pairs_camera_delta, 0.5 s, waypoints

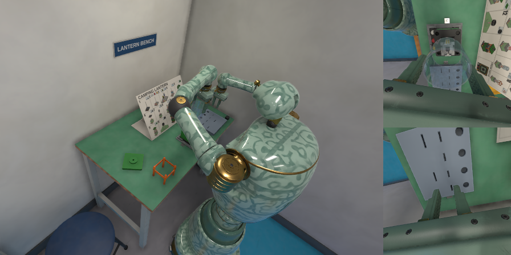R 167 -158 1371, -20 71 67, -81 -51 30, 26. L 40 -118 1098, -20 72 67, -63 -61 47, 79. Base. Camera 923, 20 -71 -67

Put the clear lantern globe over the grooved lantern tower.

R: position x=-1 y=+0 z=-1 | L: position x=-10 y=+35 z=+38 rotation rx=+0.4 ry=+0.0 rz=-0.1 grip=-1 | base forward=+0 left=+0 turn_left=+0.0
